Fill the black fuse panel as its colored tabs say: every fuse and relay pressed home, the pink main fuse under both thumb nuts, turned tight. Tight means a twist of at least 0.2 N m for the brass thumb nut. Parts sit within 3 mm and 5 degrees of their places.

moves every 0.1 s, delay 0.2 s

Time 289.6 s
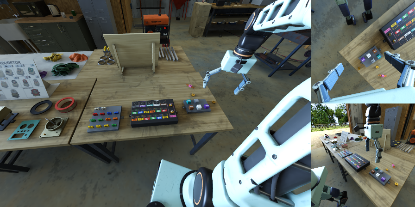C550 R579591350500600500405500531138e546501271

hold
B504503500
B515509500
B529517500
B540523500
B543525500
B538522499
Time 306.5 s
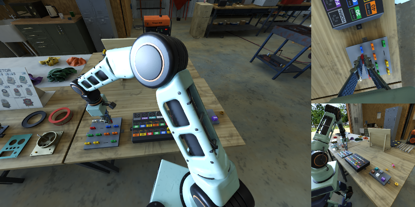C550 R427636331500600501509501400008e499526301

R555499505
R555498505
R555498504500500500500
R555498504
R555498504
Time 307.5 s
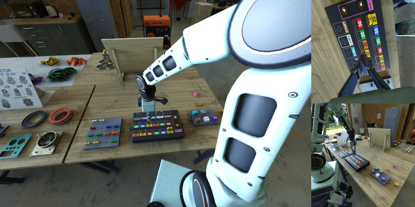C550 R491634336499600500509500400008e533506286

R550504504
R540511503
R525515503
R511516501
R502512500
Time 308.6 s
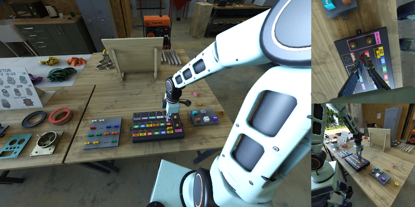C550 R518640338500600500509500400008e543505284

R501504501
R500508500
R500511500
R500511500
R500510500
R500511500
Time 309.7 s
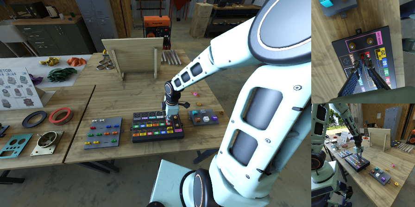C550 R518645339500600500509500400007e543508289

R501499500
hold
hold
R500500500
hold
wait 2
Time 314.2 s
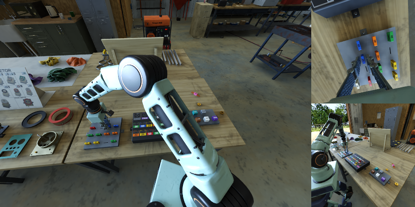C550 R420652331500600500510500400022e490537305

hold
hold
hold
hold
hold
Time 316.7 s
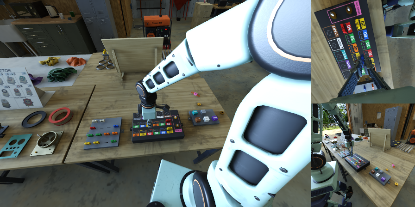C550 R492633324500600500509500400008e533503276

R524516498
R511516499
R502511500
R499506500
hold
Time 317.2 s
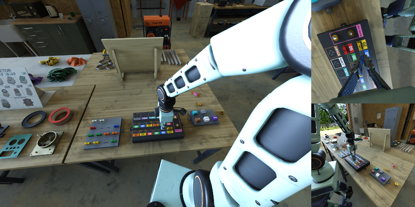C550 R509639323500600499509499400008e537502274

hold
hold
hold
R501502500
R502504501
R501508500
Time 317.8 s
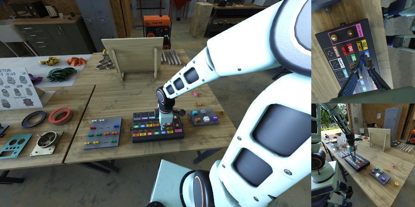C550 R509640323500600499509499400008e537502276

R500511500
R500511500
R500510500
R501511500
R501512500
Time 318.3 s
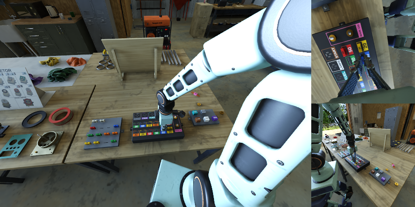C550 R509644323500600500509499400007e537503280

R501511500
R501510500
R501505500
R501500500
R501499500
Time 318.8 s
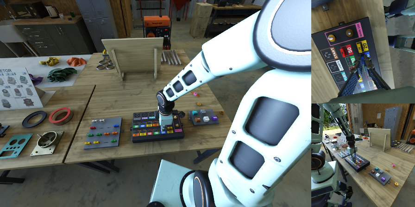C550 R509645324500600500509500400007e537504281

hold
hold
R500500500
hold
hold
hold
R500500500500500500514
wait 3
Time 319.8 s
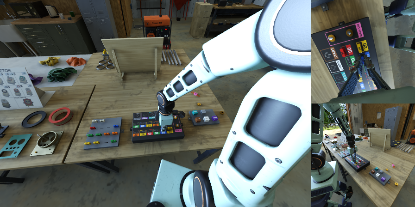C550 R509645323500600499509499400008e537504280

R500496500
R500486500
R492480500
R473482498
R456488497
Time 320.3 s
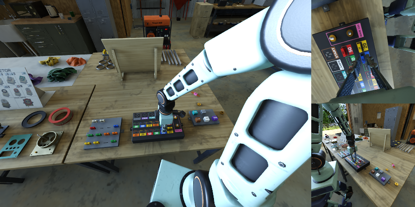C550 R509642323500600499509499400022e537503277

R447496497
R445502497500500500500
R444505496
R444505496
R445505496
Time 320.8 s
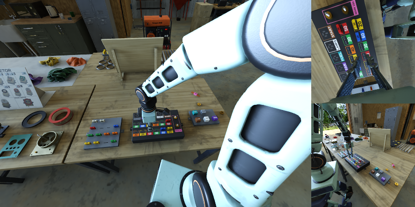C550 R487637322501600500509500400022e530504280

R445505497
R445504497
R446504496
R446504496
R444505497
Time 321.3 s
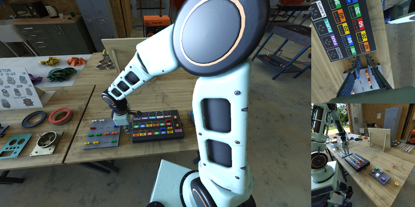C550 R456639320501600500509500400022e515512292

R445505497
R445505497
R446505497
R450509497
R462517497
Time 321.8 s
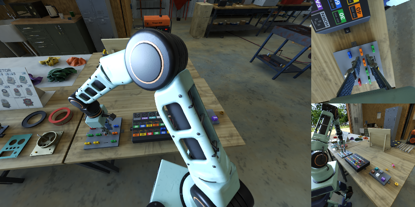C550 R429642318501600500509499400022e496525297

R477522499
R490519500
R498513500
R501506500
hold
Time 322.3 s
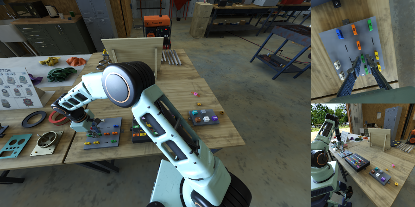C550 R409650317501600500510500400022e482538299

R500501501
hold
hold
hold
R500500500500499500478
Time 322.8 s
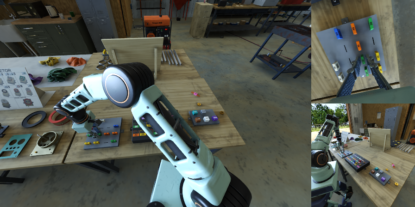C550 R409652317501600500510500400022e482539299

hold
hold
hold
hold
hold
hold
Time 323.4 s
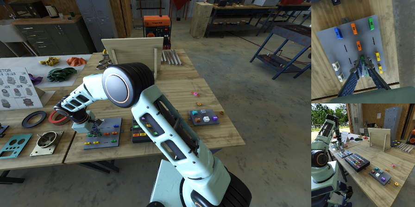C550 R408652317501600500511500401008e482539299

hold
R500496500
R501486500
R506476501
R518467503
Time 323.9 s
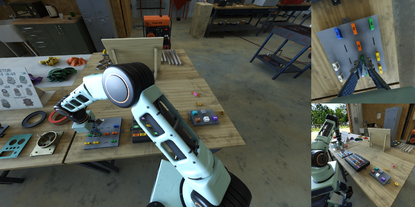C550 R409652317501600500510500401008e482538299

R532466506
R545475509
R552487511
R555494511
R556497511
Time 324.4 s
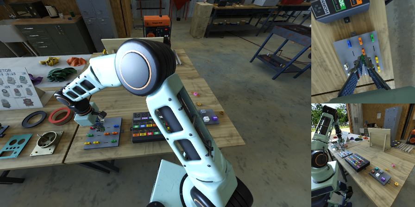C550 R421637320500600501510501401008e495525297

R554498511
R554499512
R555498511500501499500
R555498511
R555498511
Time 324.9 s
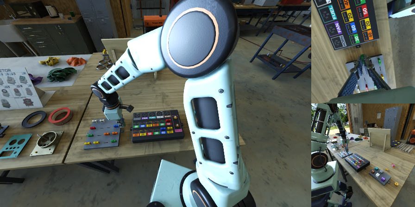C550 R452635326500600500510500401008e515513293

R555498512
R556498512
R556498511
R555498511
R552502510
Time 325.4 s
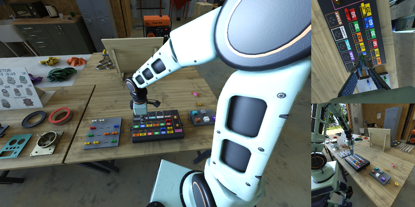C550 R482634332500600500510500400008e530506286

R542510508
R530515507
R515516503
R504513501
R499507500
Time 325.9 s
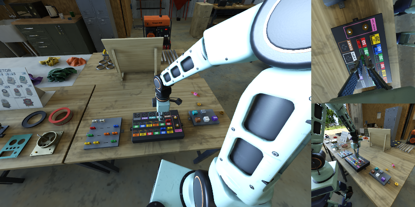C550 R507637337500600500509500400008e538505284

hold
hold
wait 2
R500501500
R500504500
R500508500
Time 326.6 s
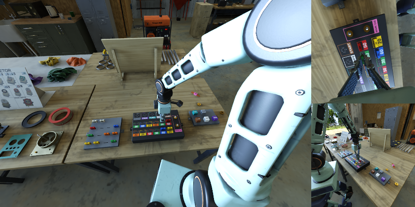C550 R508640337500600500509500400008e539506286

R500511500
R500511500
R501510500
R501510500
R501512500
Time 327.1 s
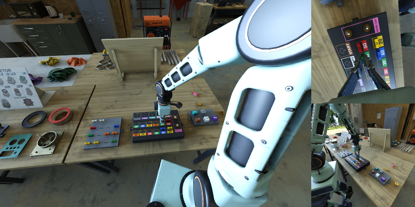C550 R508644337500600500509500400008e538508289

R501510500
hold
R501505500
R501499500
R501498500
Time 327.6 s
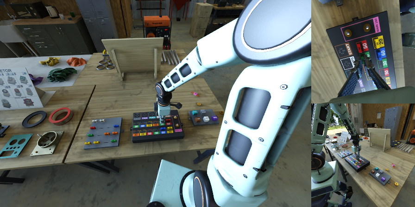C550 R508645338500600500509500400007e538508291

hold
hold
R500500500
hold
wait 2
R500500500500500500514
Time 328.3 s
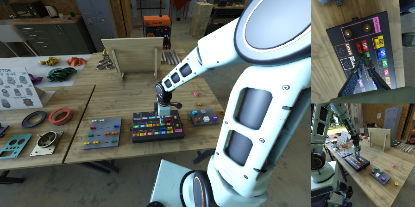C550 R508645337500600500509500400008e538508290

hold
hold
hold
hold
hold
R500496500
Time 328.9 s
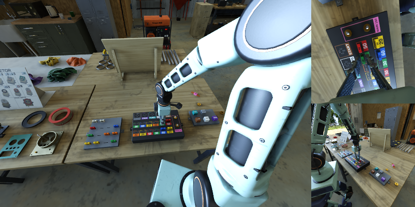C550 R508645337500600500509500400022e538508289

R500488500
R494481498
R479479492
R465485486
R456494482
R453501481
